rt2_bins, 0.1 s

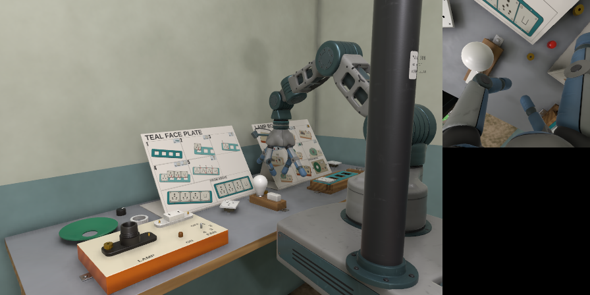R 606 -144 106, 1 3 -100, 9 -100 -2, 30, tips 0 -25 158, 124 0 138, 0 24 158, -124 0 138. Base. Camera -325 524 374, 90 -41 -15, -42 -91 -2

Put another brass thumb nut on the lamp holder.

0 140 131 125 129 128 130 206 128 128 128 128 128 128 128 128 128 128 128 128 128 128 128
